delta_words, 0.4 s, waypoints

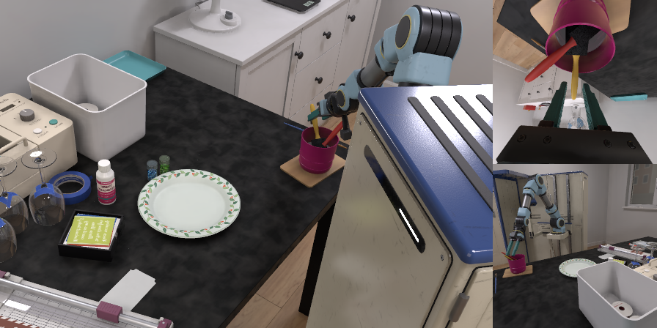R 277 886 1371, -19 71 67, -97 -1 -26, 31. Camera 1032, 5 62 79, 100 -8 0

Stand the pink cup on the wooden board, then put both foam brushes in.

R right 1 up 14 near 6 tipaway 0
